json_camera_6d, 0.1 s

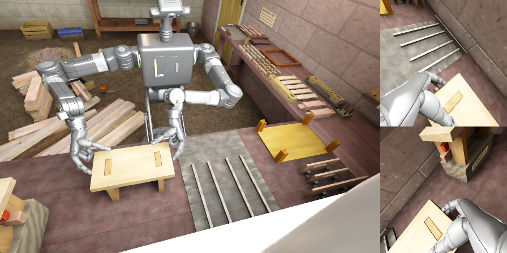R -352 131 682, 75 62 22, -61 78 -10, 90, tips 16 -12 123, 23 93 127, 6 92 127, -10 40 66, -22 39 59. L -100 99 733, -60 80 -2, -76 -58 -31, 90, tips 15 12 123, 22 -93 128, 4 -92 128, -10 -40 66, -21 -40 59. Base. Camera 792, 8 -68 -73
{"right": {"position": [-0.352, 0.131, 0.682], "rotation": [0.237, 0.061, -0.970, -0.613, 0.784, -0.101], "gripper": 0.090, "thumb": [0.016, -0.012, 0.123], "index": [0.023, 0.093, 0.127], "middle": [0.006, 0.092, 0.127], "ring": [-0.010, 0.040, 0.066], "little": [-0.022, 0.039, 0.059]}, "left": {"position": [-0.100, 0.099, 0.733], "rotation": [0.255, 0.173, -0.951, -0.755, -0.579, -0.308], "gripper": 0.090, "thumb": [0.015, 0.012, 0.123], "index": [0.022, -0.093, 0.128], "middle": [0.004, -0.092, 0.128], "ring": [-0.010, -0.040, 0.066], "little": [-0.021, -0.040, 0.059]}, "base": [0.000, 0.000, 0.000]}

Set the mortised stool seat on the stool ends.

{"right": {"position": [-0.364, 0.130, 0.679], "rotation": [0.237, 0.061, -0.970, -0.612, 0.784, -0.100], "gripper": 0.087, "thumb": [0.016, -0.012, 0.123], "index": [0.023, 0.093, 0.128], "middle": [0.005, 0.088, 0.127], "ring": [-0.009, 0.040, 0.066], "little": [-0.021, 0.039, 0.059]}, "left": {"position": [-0.080, 0.082, 0.733], "rotation": [0.253, 0.178, -0.951, -0.748, -0.587, -0.308], "gripper": 0.090, "thumb": [0.015, 0.013, 0.123], "index": [0.023, -0.097, 0.127], "middle": [0.005, -0.092, 0.128], "ring": [-0.010, -0.040, 0.066], "little": [-0.022, -0.040, 0.059]}, "base": [0.000, 0.000, 0.000]}
